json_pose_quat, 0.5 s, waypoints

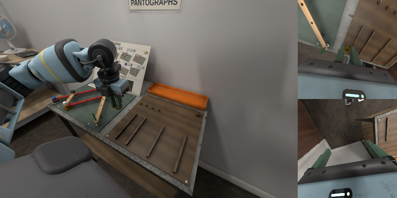R 384 -198 228, 0 0 -100, 0 100 0, 110. L 411 349 109, 0 0 -100, 24 -97 0, 18. Base. Head 34 39. Camera 209 49 416, 64 44 -63, 56 -83 0
{"right": {"position": [0.384, -0.198, 0.228], "rotation": [0.000, 0.000, 1.000, 0.001], "gripper": 0.110}, "left": {"position": [0.411, 0.349, 0.109], "rotation": [0.002, 0.992, 0.123, -0.001], "gripper": 0.018}, "base": [0.000, 0.000, 0.000], "head": [0.600, 0.681]}

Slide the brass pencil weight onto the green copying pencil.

{"left": {"position": [0.325, 0.419, 0.109], "rotation": [0.001, 0.992, 0.123, -0.003], "gripper": 0.000}}
